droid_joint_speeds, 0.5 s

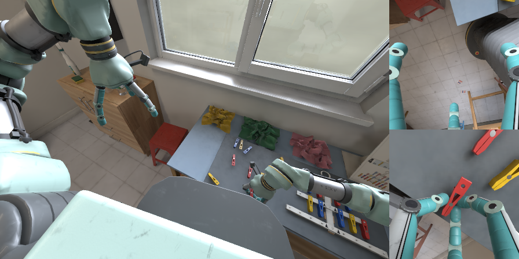R joints 56 48 -92 127 -154 97 -38, 328 -189 36, 0 4 -100, 1 -100 -4, 12, tips 0 -18 146, 10 8 144, -8 7 144. L joints 108 62 -72 125 -120 145 -79, 340 300 419, 0 0 -100, 0 -100 0, 142, tips 0 82 147, 71 -41 147, -71 -41 147. Torso joints 389. Base. Camera 99 22 679, 62 18 -76, 28 -96 0

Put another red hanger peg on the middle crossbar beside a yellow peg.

[-0.03, 0.59, 0.19, -0.11, 0.40, -0.36, -0.30, 1.00, 0.000, 0.000, 0.000, 0.001, -0.002, 0.000, -0.002, -0.002, 0.000, 0.00, 0.00, 0.00, 0.00, 0.00, 0.00, 0.00, 0.00, 0.000, 0.000, 0.000, 0.000, 0.000, 0.000, 0.000, 0.000, 0.000, 0.000, 0.000, 0.000, 0.000]
